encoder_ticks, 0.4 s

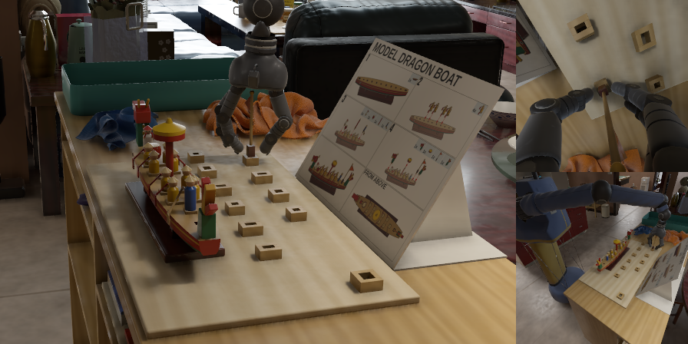R joints 102 0 -128 46 -70 37 7, 1011 -16 55, -5 3 -100, -65 76 5, 42, tips 0 -26 177, 15 25 178, -15 52 178. Torso joints 629. Camera 41 -1227 525, 60 73 -32, 78 -62 2
3203,2050,595,2566,1252,2469,2125,42,0,-26,177,15,25,178,-15,52,178,629

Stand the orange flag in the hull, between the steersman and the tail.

3203,2048,595,2563,1251,2470,2124,35,0,-19,178,15,17,177,-15,52,178,629
